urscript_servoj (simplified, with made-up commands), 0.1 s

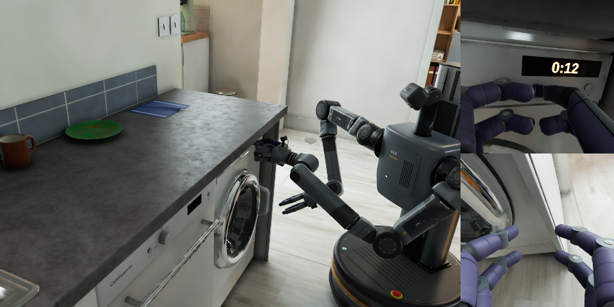R joints 29 99 -109 137 -42 -78 -106, 361 -443 378, 73 -47 -50, -66 -67 -34, 53, tips 22 -36 176, 22 36 176, -22 36 176, -22 -36 176. L joints 35 -11 -48 90 -147 26 -96, 562 -435 760, 46 -88 9, -89 -46 6, 0, tips 1 0 176, 22 -13 130, -22 -13 130, -22 14 130. Torso joints 192. Camera 1379 1013 1445, -39 -82 -41, -91 42 3
right: servoj([0.4982, 1.7348, -1.8974, 2.3889, -0.7327, -1.3526, -1.8420])
right: rq_move(165)
right: set_thumb([0.022, -0.036, 0.176])
right: set_index([0.022, 0.036, 0.176])
right: set_middle([-0.022, 0.036, 0.176])
right: set_ring([-0.022, -0.036, 0.176])
left: servoj([0.6184, -0.1966, -0.8320, 1.5747, -2.5626, 0.4579, -1.6768])
left: rq_move(255)
left: set_thumb([0.001, 0.000, 0.176])
left: set_index([0.022, -0.013, 0.130])
left: set_middle([-0.022, -0.013, 0.130])
left: set_ring([-0.022, 0.014, 0.130])
set_torso([0.192])

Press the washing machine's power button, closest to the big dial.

right: set_thumb([0.022, -0.037, 0.176])
left: servoj([0.5589, -0.1717, -0.8221, 1.6714, -2.6093, 0.5013, -1.6577])
left: set_thumb([0.000, 0.000, 0.176])
left: set_index([0.022, -0.014, 0.129])
